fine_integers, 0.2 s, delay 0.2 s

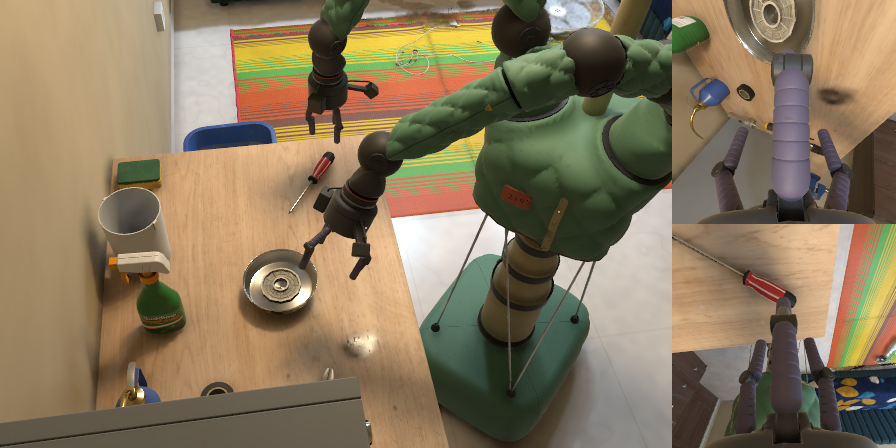R 307 -464 115, 0 1 -100, -34 -94 -1, 57. L 626 -233 157, 45 -14 -88, -85 25 -47, 102. Camera 1216 212 1203, -51 -36 -78, -60 80 1
30741,-46361,11518,-30850,5435,86,5707,62590,-23280,15726,-16797,22405,-5642,10186

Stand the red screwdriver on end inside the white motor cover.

30162,-46691,5328,-30874,5580,30,5705,62591,-23270,15726,-16820,22418,-5604,10187
